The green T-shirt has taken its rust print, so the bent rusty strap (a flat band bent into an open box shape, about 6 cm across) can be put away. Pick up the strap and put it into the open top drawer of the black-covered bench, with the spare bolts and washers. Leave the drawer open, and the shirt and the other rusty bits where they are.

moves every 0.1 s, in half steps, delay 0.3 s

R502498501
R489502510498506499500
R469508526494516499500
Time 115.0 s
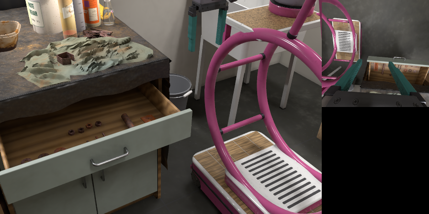C535 R529607469500600500413500451080e585509540

R448514544492526498500
R436516553490532497500
R430518556489534496500
R428518559486534496500
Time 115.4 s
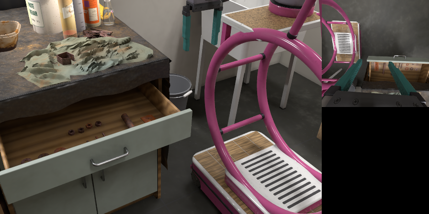C535 R526608471501600498410500456080e583509542

R428518559487534499500
R428518559487536499500
R426518558487536499500
R425518560488536500500
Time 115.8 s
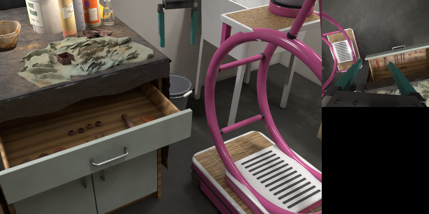C535 R509612485502599488402500482080e575509549

R426518558487536502500
R426518558486534504500
R425518560486534504500
R425518560488536505500
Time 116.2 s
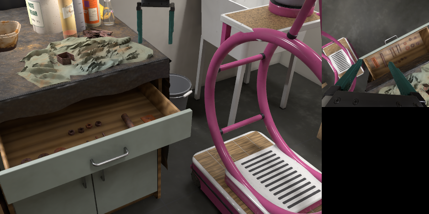C535 R494616495499598480400500506080e568511556

R426518558488536505500
R424518557490534506500
R422518561489534507500
R423520559489536507500
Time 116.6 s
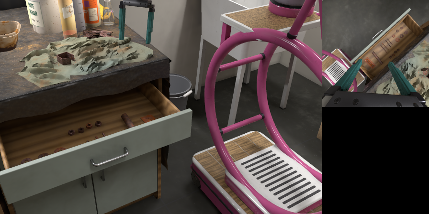C535 R476621510490595472406500535080e561513563

R422518561490536508500
R424520557489534510500
R420520560489536510500
R421522558491536511500
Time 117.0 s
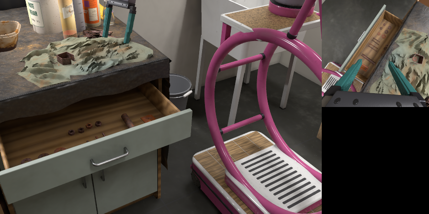C535 R460625521479593468417500555080e554518569

R422524556493536512500
R422526556493536512500
R421528555493536512500
R421532551493534512500
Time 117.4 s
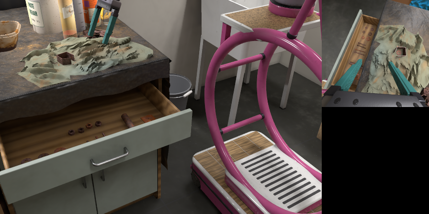C535 R443630533465589469434500575080e547525573

R428534539496532511500
R441536525497528510500
R464526509498518508500
R485512505
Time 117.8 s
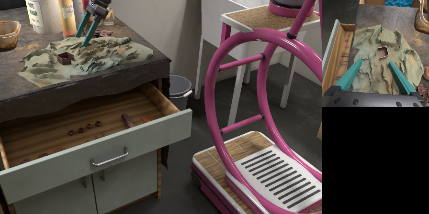C535 R423638547450583476458501591080e541536573

R498498499501502503500
hold
hold
R497512498
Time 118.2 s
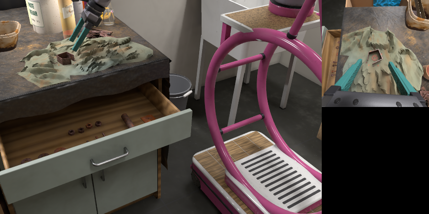C535 R417643549445581481469501595080e538546571

R484534495
R476546493
R476542493
R481530493
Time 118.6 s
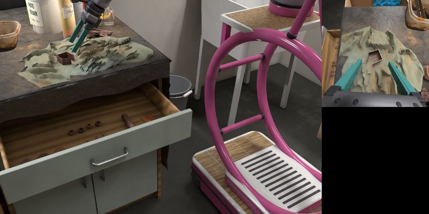C535 R415645548444581482469500595080e537548570

R484522495
R490512494
R497506498
hold
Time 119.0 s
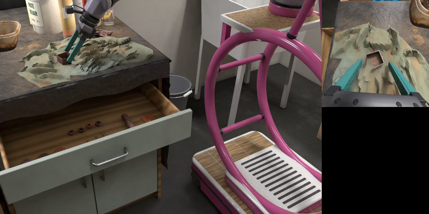C535 R411653547444581482469500595080e534561570

hold
R503496499
hold
hold
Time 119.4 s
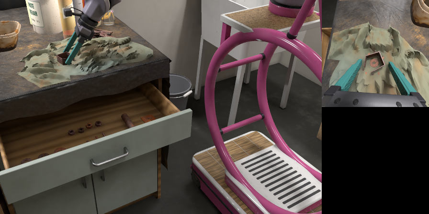C535 R409655547444581482469500595080e533565570

R504494500
hold
R504494498
R504496498500498500500
R503496499
R502496501500500500460
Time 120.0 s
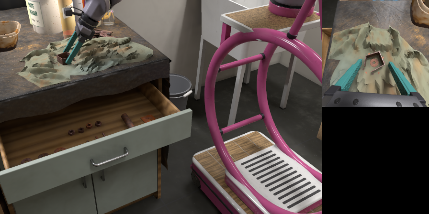C535 R409655547444581482469500595080e533564570

R503496499500500500460
R503496499500500500460
hold
R502498501500500500490
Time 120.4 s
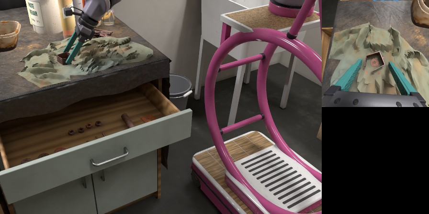C535 R410655546444581481468500595080e533564570

R502496501500500500490
R503494499500500500490
R503476499
R504452498
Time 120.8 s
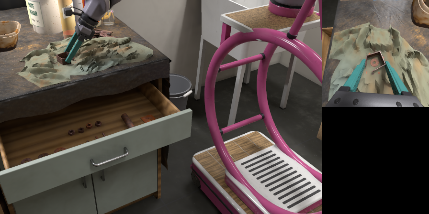C535 R410655547445581481468500595057e533564570

R513424489
R528414477500498500500
R549426457500496500500
R570452441500496500500
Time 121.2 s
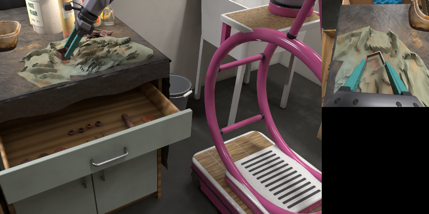C535 R410650546444581481468500595057e534560570

R580474429502496501500
R582488428500496500500
R582498428501494498500
R581502430
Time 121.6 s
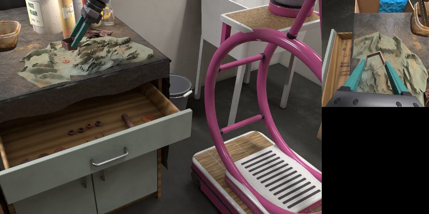C535 R421635536444581479466500594057e541543564

R582512428500496500500
R580524431500494500500
R573542436500494500500
R564558443500496500500
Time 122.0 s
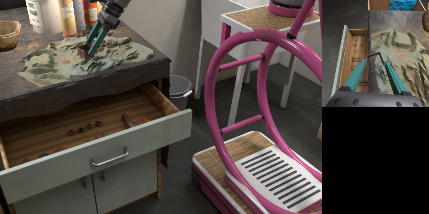C535 R436635523445581478463500593057e551532555

R554576453500496500500
R541588466500496500500
R527598479500494500500
R514602488
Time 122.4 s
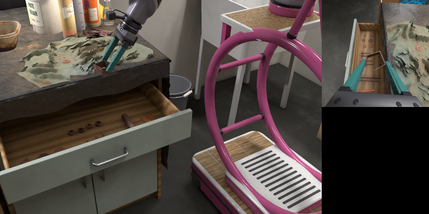C535 R452644509446581476460500591057e557530549

R508604495497496501500
R504600498
R501586503
R501568498500500500500
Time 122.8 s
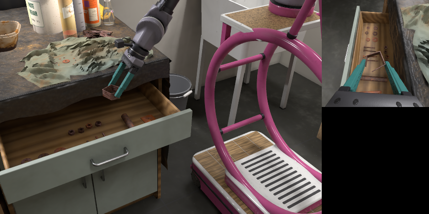C535 R458665504447581475457500590057e550542548

R502538501
hold
R502498501
hold
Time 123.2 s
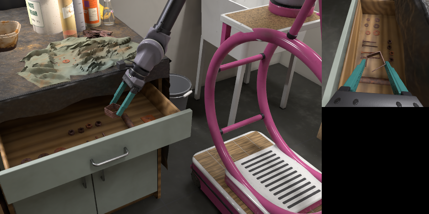C535 R458686503448581474456500590057e543557552

hold
hold
R503532502e496530495
R505568503e490560497
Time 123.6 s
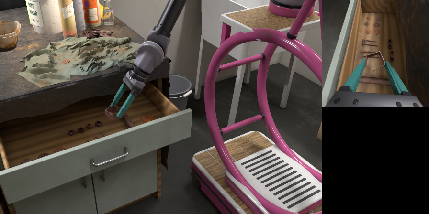C535 R458687503448581474456500590057e542559552

R506578501e486570504
R503564502e489562507
R504552500e492552505
R503540499e496542502
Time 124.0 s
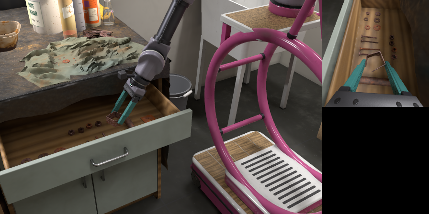C535 R458696504448581474456500590057e542565551

R501528498e497532501
R502520501e499524502
R502510501e499512502
Re499506502
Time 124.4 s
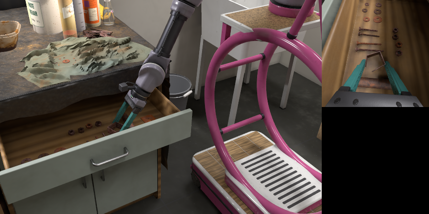C535 R459708504448581474456501590057e540576552

hold
hold
R503500499500500500523
hold
